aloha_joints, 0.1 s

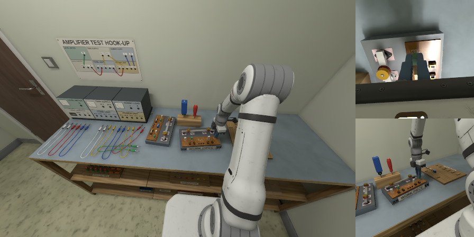R joints 7 31 113 0 36 75, 544 -59 74, 0 0 -100, -99 -15 0, 8. Torso joints 531. Base. Camera 6 157 717, 73 6 -68, 9 -100 0
[0.121, 0.542, 1.970, -0.003, 0.630, 1.303, 0.07, 0.531, 0.000, 0.000, 0.000]

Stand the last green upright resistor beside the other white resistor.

[0.122, 0.548, 1.970, -0.003, 0.624, 1.302, 0.00, 0.531, 0.000, 0.000, 0.000]
